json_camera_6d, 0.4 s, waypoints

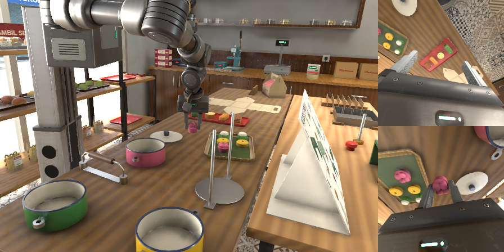R 15 -2 1061, -1 82 58, -100 -4 3, 37. L -9 -384 1355, -4 95 31, -21 -31 93, 110. Camera 436, 3 -95 -31
{"right": {"position": [0.015, -0.002, 1.061], "rotation": [-0.048, 0.577, -0.815, -0.999, -0.039, 0.032], "gripper": 0.037}, "left": {"position": [-0.009, -0.384, 1.355], "rotation": [-0.977, 0.033, -0.212, -0.211, -0.309, 0.927], "gripper": 0.110}}

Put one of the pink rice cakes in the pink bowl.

{"right": {"position": [-0.093, -0.005, 1.059], "rotation": [0.118, 0.582, -0.805, -0.990, 0.010, -0.138], "gripper": 0.036}, "left": {"position": [-0.008, -0.384, 1.355], "rotation": [-0.977, 0.034, -0.211, -0.211, -0.309, 0.927], "gripper": 0.110}}
